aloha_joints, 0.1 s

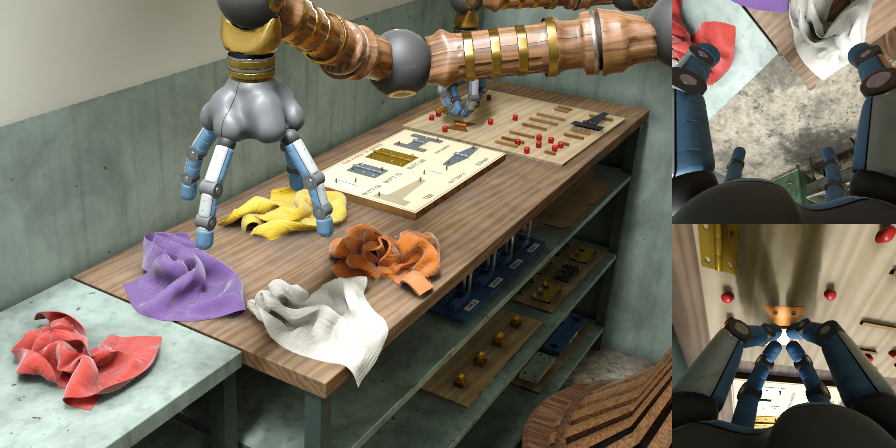R joints 60 79 -94 100 79 -90 -100, 671 -369 56, -4 -1 -100, -77 64 2, 16, tips 0 -18 179, 18 0 179, 0 18 179, -18 0 178. L joints 19 78 61 80 -71 -115 -2, 519 799 259, 0 0 -100, 0 -100 0, 195, tips 0 110 179, 110 0 179, 0 -110 179, -110 0 179. Torso joints 276. Base. Camera -95 1694 746, 43 -79 -43, -87 -49 2
[0.333, 1.358, 1.064, 1.396, -1.240, -2.016, -0.027, 1.00, 0.000, 0.110, 0.179, 0.110, 0.000, 0.179, 0.000, -0.110, 0.179, -0.110, 0.000, 0.179, 1.049, 1.372, -1.638, 1.739, 1.374, -1.572, -1.745, 0.08, 0.000, -0.018, 0.179, 0.018, 0.000, 0.179, 0.000, 0.018, 0.179, -0.018, 0.000, 0.178, 0.276, 0.000, 0.000, 0.000]

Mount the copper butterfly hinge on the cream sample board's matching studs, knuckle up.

[0.333, 1.358, 1.064, 1.396, -1.240, -2.016, -0.027, 1.00, 0.000, 0.110, 0.179, 0.110, 0.000, 0.179, 0.000, -0.110, 0.179, -0.110, 0.000, 0.179, 1.049, 1.367, -1.651, 1.751, 1.348, -1.564, -1.730, 0.08, 0.000, -0.018, 0.179, 0.018, 0.000, 0.179, 0.000, 0.018, 0.179, -0.018, 0.000, 0.178, 0.276, 0.000, 0.000, 0.000]
